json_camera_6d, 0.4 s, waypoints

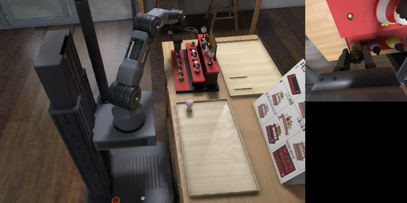R 143 -326 1553, 7 68 73, 3 73 -68, 35. Base. Camera 962, -6 -70 -72
{"arm": {"position": [0.143, -0.326, 1.553], "rotation": [0.997, -0.070, -0.030, 0.030, 0.729, -0.684], "gripper": 0.035}, "base": [0.000, 0.000, 0.000]}

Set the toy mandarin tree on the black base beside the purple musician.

{"arm": {"position": [0.144, -0.323, 1.555], "rotation": [0.997, -0.070, -0.030, 0.030, 0.729, -0.684], "gripper": 0.029}, "base": [0.000, 0.000, 0.000]}
